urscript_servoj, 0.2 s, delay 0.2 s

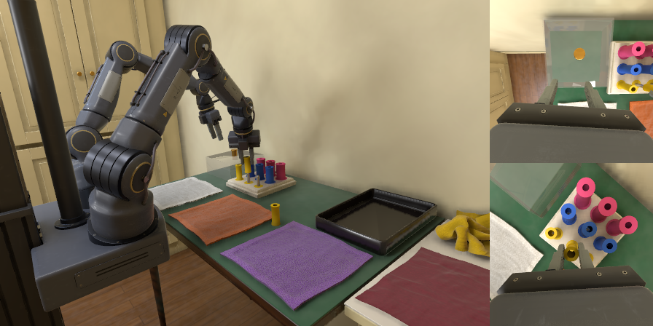R joints -30 48 -13 84 -1 37 -24, 566 9 116, 24 24 -94, 70 -72 0, 25. L joints -6 34 -9 79 -16 52 -1, 595 256 178, 26 -2 -97, -9 -100 0, 53. Torso joints 494. Base. Camera -96 -868 412, 57 77 -27, 79 -61 -7
servoj([-0.5191, 0.8353, -0.2301, 1.4715, -0.0219, 0.6507, -0.4222]) # right
rq_move(196) # right
servoj([-0.0961, 0.5897, -0.1634, 1.3837, -0.2741, 0.9094, -0.0238]) # left
rq_move(132) # left
set_torso([0.494])
set_base([0.000, 0.000, 0.0000])

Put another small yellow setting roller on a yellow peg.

servoj([-0.5094, 0.8527, -0.2266, 1.4777, -0.0214, 0.6263, -0.4264]) # right
rq_move(203) # right
set_base([0.000, 0.000, -0.0001])
